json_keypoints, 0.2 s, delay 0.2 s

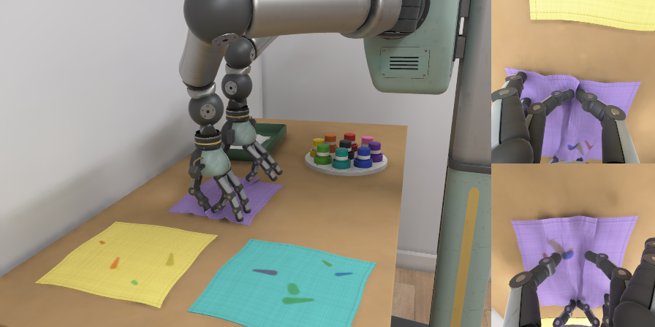R 436 163 41, 2 0 -100, -100 -8 -2, 36, tips 0 -28 145, 23 103 129, 0 26 147, -23 103 129. L 425 327 17, 0 1 -100, 100 8 0, 0, tips 0 12 144, 23 -77 145, 0 -5 143, -23 -78 145. Base. Camera -67 1122 443, 42 -84 -33, -90 -44 -4
{"right": {"points": [434.0, 163.3, 160.6, 464.3, 165.5, 41.1, 408.2, 160.9, 40.1], "thumb": [0.0, -28.1, 144.8], "index": [23.0, 102.6, 129.0], "middle": [0.0, 26.0, 146.7], "ring": [-23.0, 102.5, 128.8]}, "left": {"points": [424.8, 326.2, 137.2, 434.9, 327.9, 17.2, 415.0, 326.3, 17.1], "thumb": [0.0, 12.3, 144.2], "index": [23.0, -77.4, 145.3], "middle": [0.0, -4.5, 143.1], "ring": [-23.0, -77.6, 145.2]}, "base": [0.0, 0.0, 0.000]}

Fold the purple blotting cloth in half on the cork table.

{"right": {"points": [424.8, 160.9, 160.7, 455.1, 163.1, 41.3, 399.2, 158.5, 40.2], "thumb": [0.0, -28.2, 144.8], "index": [23.0, 102.7, 128.9], "middle": [0.0, 25.8, 146.8], "ring": [-23.0, 102.6, 128.7]}, "left": {"points": [424.5, 326.1, 134.4, 433.7, 327.7, 14.3, 413.8, 326.2, 14.4], "thumb": [0.0, 0.2, 139.1], "index": [23.0, -77.8, 145.0], "middle": [0.0, 5.5, 138.5], "ring": [-23.0, -77.8, 145.0]}, "base": [0.0, 0.1, 0.000]}
